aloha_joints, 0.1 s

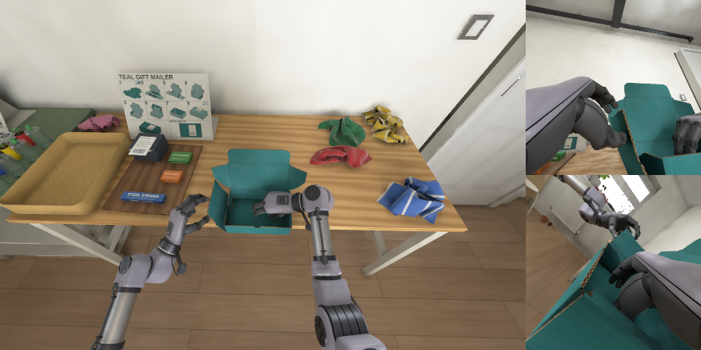R joints 32 -9 74 52 -88 -81, 587 -4 847, 18 41 -89, -2 91 42, 41, tips 16 20 122, 23 76 125, 5 77 126, -11 40 66, -27 37 60. L joints 0 21 99 138 -28 -83, 561 182 943, 68 -70 -23, -45 -15 -88, 46, tips 14 -16 125, 23 -77 125, 5 -77 125, -11 -41 66, -27 -37 59. Torso joints 582. Base. Head 0 52. Camera 236 0 1529, 62 0 -79, 0 -100 0
[0.005, 0.370, 1.734, 2.415, -0.482, -1.457, 0.48, 0.014, -0.016, 0.125, 0.023, -0.077, 0.125, 0.005, -0.077, 0.125, -0.011, -0.041, 0.066, -0.027, -0.037, 0.059, 0.557, -0.158, 1.300, 0.914, -1.536, -1.419, 0.43, 0.016, 0.020, 0.122, 0.023, 0.076, 0.125, 0.005, 0.077, 0.126, -0.011, 0.040, 0.066, -0.027, 0.037, 0.060, 0.582, 0.000, 0.000, 0.000, -0.001, 0.907]

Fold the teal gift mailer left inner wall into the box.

[0.034, 0.290, 1.692, 2.343, -0.548, -1.481, 0.46, 0.015, -0.018, 0.124, 0.023, -0.077, 0.125, 0.005, -0.077, 0.126, -0.011, -0.041, 0.067, -0.027, -0.037, 0.059, 0.546, -0.151, 1.284, 0.926, -1.527, -1.433, 0.68, 0.017, -0.003, 0.122, 0.023, 0.077, 0.125, 0.005, 0.077, 0.126, -0.012, 0.040, 0.066, -0.027, 0.038, 0.059, 0.582, 0.000, 0.000, 0.000, -0.001, 0.907]
